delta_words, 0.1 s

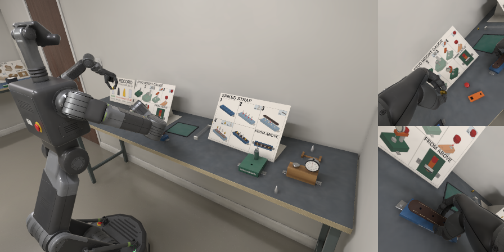R -273 648 1250, -1 100 -1, 63 1 77, 28, tips 15 23 124, 24 66 126, 6 67 125, -10 43 56, -22 41 51. L -553 396 1429, 0 100 0, -77 0 -64, 7, tips 15 -35 124, 24 -57 125, 6 -57 125, -10 -43 56, -22 -42 50. Base. Camera 699, -3 45 89, 100 7 0

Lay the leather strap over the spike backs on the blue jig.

R right 1 down 6 away 1 ccw 1 close 15t502510498i499493498m500498499r500500500l501499501 L right 0 tipaway 0 close 7t501492497i499504499m500504498r500501500l500500500 B500500500
